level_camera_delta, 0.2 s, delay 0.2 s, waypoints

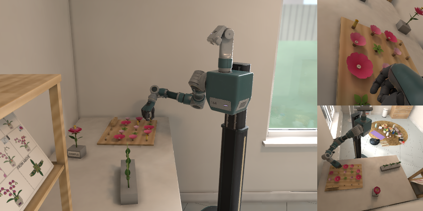R -62 673 1921, 4 100 -4, -55 -1 -84, 10, tips 17 29 106, 18 65 108, 6 43 74, -10 40 66, -21 39 60. Base. Camera 727, 0 28 96, 100 0 0

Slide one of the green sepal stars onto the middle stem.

R497500498500500500501t500500500i499501500m500500499r500500500l501500500 B500500500
